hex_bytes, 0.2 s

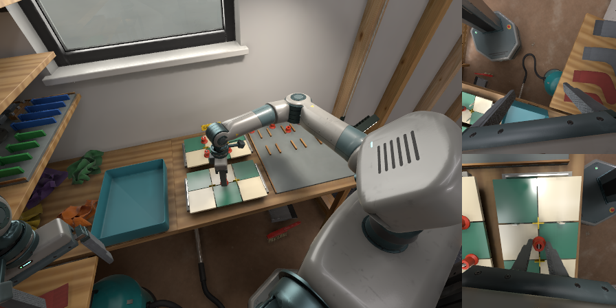R -78 744 589, 0 100 0, 5 0 -100, 35. L -372 502 137, 0 100 0, -76 0 -65, 128. Base. Camera 817, -4 70 71, 100 6 0

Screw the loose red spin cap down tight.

8008008007FE801776BAD800800800800800800000800800800
